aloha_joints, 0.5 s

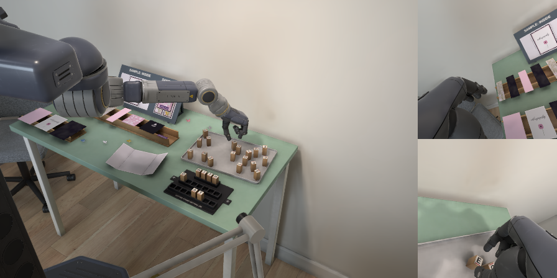R joints -18 63 91 74 -61 -45 -5, 555 -450 62, 0 0 -100, 59 -81 0, 14, tips 15 26 124, 15 68 126, 7 44 74, -10 40 66, -22 39 59. L joints 71 72 -52 111 65 -98 24, 455 330 321, 0 0 -100, -100 0 0, 96, tips 15 12 123, 21 -106 124, 4 -106 125, -13 -107 122, -28 -104 102. Torso joints 500. Base. Camera -504 -684 801, 78 25 -57, 30 -95 0
[1.231, 1.258, -0.906, 1.939, 1.141, -1.713, 0.418, 1.00, 0.015, 0.012, 0.123, 0.021, -0.106, 0.124, 0.004, -0.106, 0.125, -0.013, -0.107, 0.122, -0.028, -0.104, 0.102, -0.323, 1.106, 1.580, 1.293, -1.066, -0.792, -0.092, 0.15, 0.015, 0.026, 0.124, 0.015, 0.068, 0.126, 0.007, 0.044, 0.074, -0.010, 0.040, 0.066, -0.022, 0.039, 0.059, 0.500, 0.000, 0.000, 0.000]

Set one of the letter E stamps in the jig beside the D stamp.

[1.230, 1.260, -0.905, 1.938, 1.142, -1.714, 0.419, 1.00, 0.015, 0.012, 0.123, 0.021, -0.106, 0.124, 0.004, -0.106, 0.125, -0.013, -0.107, 0.122, -0.028, -0.104, 0.102, -0.310, 1.066, 1.615, 1.238, -1.053, -0.726, -0.075, 0.15, 0.015, 0.026, 0.124, 0.015, 0.067, 0.126, 0.007, 0.043, 0.074, -0.010, 0.040, 0.066, -0.021, 0.039, 0.060, 0.500, 0.000, 0.000, 0.000]
